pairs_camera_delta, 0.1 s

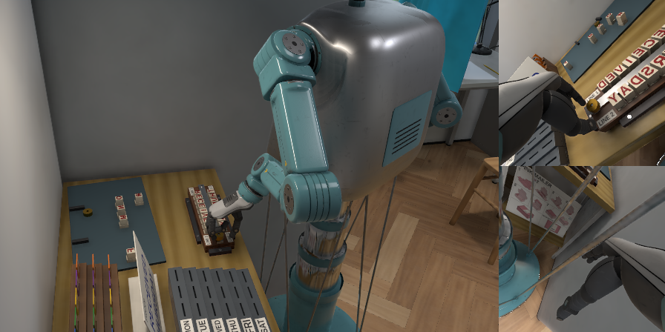R 220 49 1598, 8 85 52, -99 2 12, 96, tips 15 -12 123, 21 106 124, 4 106 125. L -69 178 1246, -6 84 53, 96 -9 26, 19, tips 15 -23 124, 15 -70 125, 6 -44 74. Base. Camera 869, 7 -85 -53

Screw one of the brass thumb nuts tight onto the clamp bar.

R: position x=+0 y=+0 z=+0 | L: position x=-12 y=-6 z=+12 rotation rx=+0.4 ry=-5.1 rz=-3.2 grip=+1 thumb thumb_x=+0 thumb_y=+0 thumb_z=+0 index index_x=+0 index_y=-1 index_z=+0 middle middle_x=+0 middle_y=+0 middle_z=-1 | base forward=+0 left=+0 turn_left=+0.0
